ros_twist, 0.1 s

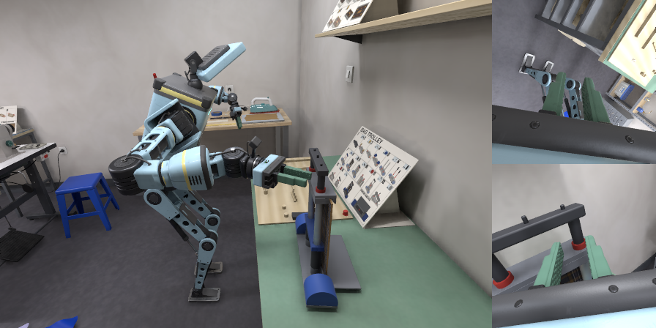R 476 -674 1098, 86 -51 -6, -51 -86 -1, 31. L 292 457 934, 20 -55 -81, 29 -76 58, 23. Base. Camera 338 -1248 1403, -1 91 -40, 100 -2 -7

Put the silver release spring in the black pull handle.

right_twist: {linear: {x: -0.002, y: 0.210, z: -0.001}, angular: {x: 0.35, y: 0.08, z: 0.15}}
right_gripper: {position: 0.031}
left_twist: {linear: {x: 0.000, y: 0.000, z: 0.000}, angular: {x: 0.00, y: 0.00, z: 0.00}}
left_gripper: {position: 0.023}
cmd_vel: {linear: {x: 0.000, y: 0.000}, angular: {z: 0.00}}
